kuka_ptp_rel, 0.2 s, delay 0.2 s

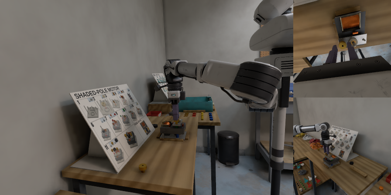R joints -77 104 69 126 66 98 125, 588 66 109, 0 -1 -100, 3 -100 1, 31. Torso joints 549. Base. Camera 470 806 304, 32 -94 -13, -95 -31 -7

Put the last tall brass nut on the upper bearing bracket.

PTP_REL {A1 -3.78, A2 0.46, A3 2.01, A4 -4.41, A5 1.45, A6 -0.19, A7 -6.80}
GRIP(41.4)
